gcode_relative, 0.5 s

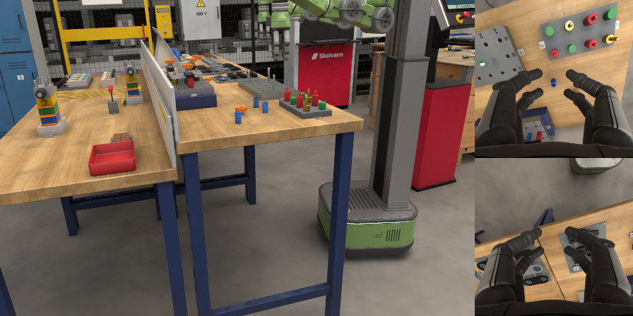R 511 -406 1070, 0 0 -100, 0 100 0, 36, tips 18 -26 146, 18 26 147, -18 26 147, -18 -26 147. L 511 402 1070, 0 0 -100, -1 100 0, 36, tips 18 26 146, 18 -26 146, -18 -26 146, -18 26 146. Base. Camera 666 1796 1225, 1 -93 -37, -100 0 -4

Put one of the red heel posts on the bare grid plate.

T1 G91 G1 X-0.2 Y0.1 Z0.1 A0.0 B0.0 C0.0 S35.4
T2 G91 G1 X-8.7 Y1.0 Z-64.1 A0.1 B-8.9 C0.0 S20.8
T2 M100 (thumb) 0.0 -3.6 -1.7
T2 M100 (index) 0.0 5.5 -1.2
T2 M100 (middle) 0.0 5.5 -1.2
T2 M100 (ring) 0.0 -5.5 -1.2
